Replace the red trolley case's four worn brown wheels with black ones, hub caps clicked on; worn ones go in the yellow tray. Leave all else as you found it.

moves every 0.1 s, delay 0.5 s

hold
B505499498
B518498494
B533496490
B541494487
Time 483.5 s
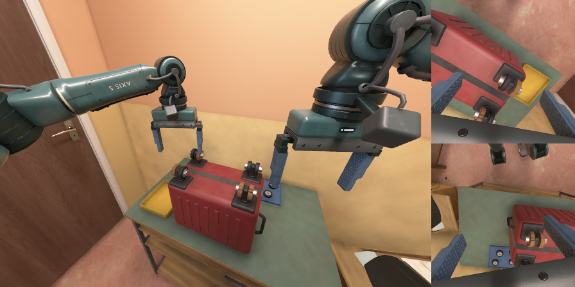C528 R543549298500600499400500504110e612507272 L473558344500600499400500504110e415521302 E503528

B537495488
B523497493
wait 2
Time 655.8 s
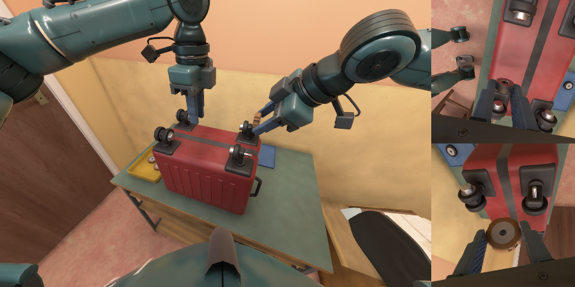C541 R527551328461579547466535413047e618521278 L490549330500600500534500594022e422513304 E502541

B502504500
R500500500 B503508500
B504511501
B505514501
B506517501
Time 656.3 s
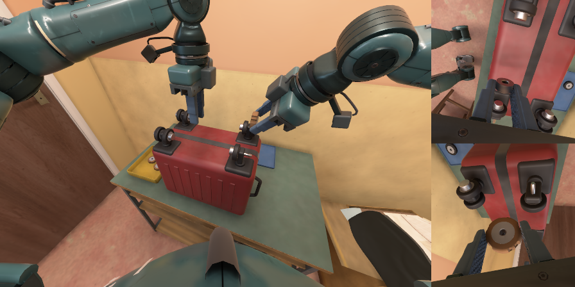C541 R527551328461579547466535413047e618521278 L489549330500600500534500594022e422513304 E502541

B508520501
B509522501
B510525501
B510527501
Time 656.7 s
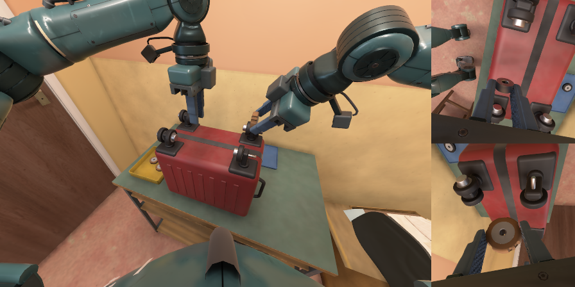C541 R527551328461579547466535413047e619521278 L489549330500600500534500594022e423513304 E502541

B511530502
B512532502
B514534502
B514535502
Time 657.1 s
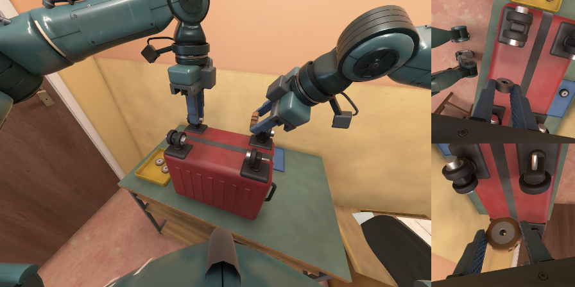C541 R527551328461579547466535413047e619521278 L489549330500600500534500594022e423513304 E502541

B514537502
B515539502
B516540502
B516540502
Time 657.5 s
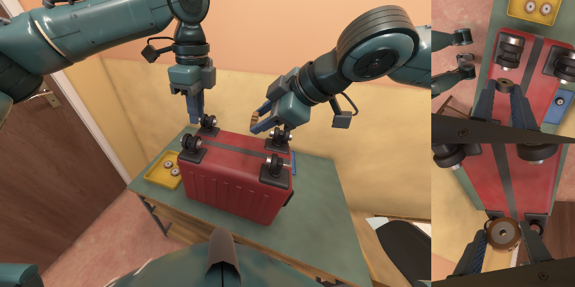C541 R527551328461579547466535413047e618521278 L489549330500600500534500594022e422513304 E502541

B516541502
B516541502
B516541502
B516541502
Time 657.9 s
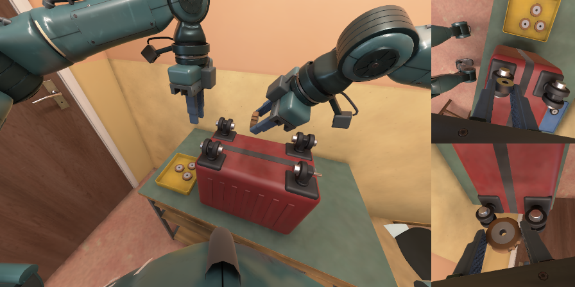C541 R527551328461579547466535413047e618521278 L489549330500600500534500594022e422513304 E502541

B516541502
B515541502
B515540502
B515539502
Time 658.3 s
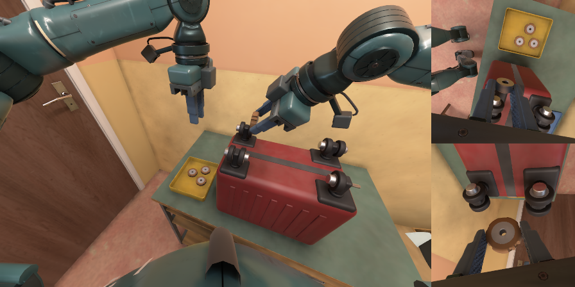C541 R527551328461579547466535413047e618521278 L490549330500600500534500594022e422513304 E502541

B515537502
B514535502
B513534502
B512532501
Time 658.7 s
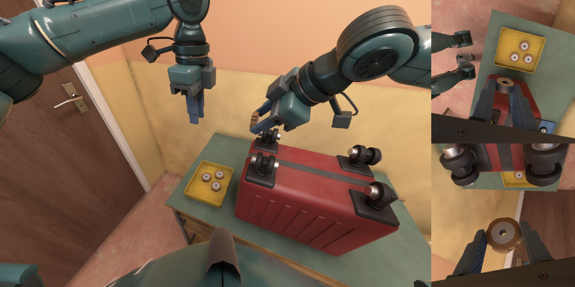C541 R527551328461579547466535413047e620521277 L490549330500600500534500594022e424513304 E502541

B511530501
B511527501
B510525502
B509522502
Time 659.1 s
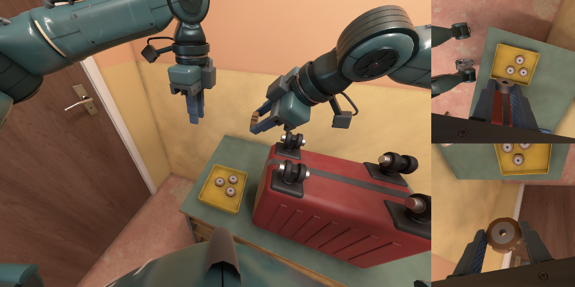C541 R527551328461579547466535413047e618521278 L489549330500600500534500594022e422513304 E502541

B507520501
B506517500
B505514500
B504510501
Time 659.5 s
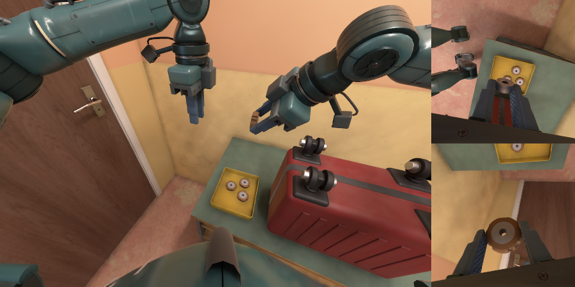C541 R527551328461579547466535413047e618521278 L489549330500600500534500594022e422513304 E502541

B503507501
B502504500
hold
hold
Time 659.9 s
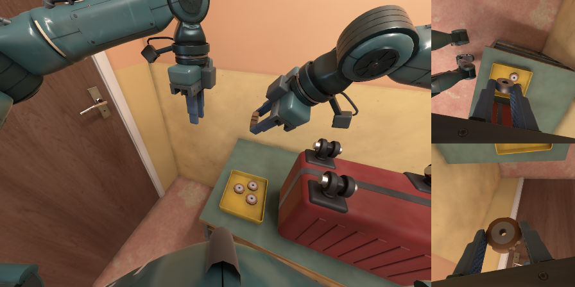C541 R527551328461579547466535413047e619521278 L490549330500600500534500594022e422513304 E502541

hold
hold
hold
R495508498501499496500
